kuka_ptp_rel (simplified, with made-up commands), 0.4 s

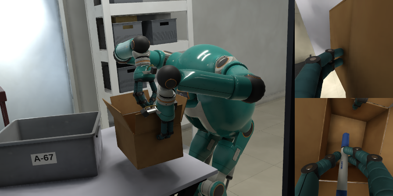R joints 132 22 -69 74 96 -83 79, 490 187 994, 13 29 -95, 99 5 15, 7, tips 0 -14 145, 12 6 145, -12 14 147. L joints 83 79 -34 80 -70 101 -74, 537 335 924, -9 -42 -90, -15 -89 43, 0, tips 0 9 145, 12 -8 146, -12 -8 146. Torso joints 371. Camera 1057 1126 1295, -50 -83 -25, -84 53 -8

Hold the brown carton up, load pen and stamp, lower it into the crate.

R: PTP_REL {A1 -5.52, A2 -6.09, A3 -5.92, A4 -7.52, A5 -2.91, A6 2.00, A7 -0.14}
R: GRIP(0.0)
R: SET_index({index_x 0.0, index_y -1.1, index_z 0.0})
L: PTP_REL {A1 0.06, A2 0.03, A3 0.02, A4 0.06, A5 0.02, A6 0.02, A7 0.07}
